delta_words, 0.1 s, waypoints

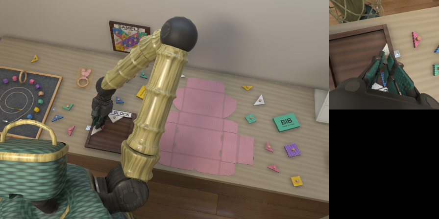R -262 1400 672, -24 93 -28, -76 0 65, 10. Base. Camera 2251, 3 88 47, 100 -3 0

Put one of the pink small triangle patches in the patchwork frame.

R left 4 down 9 away 3 tipaway 0 close 4 B500500500
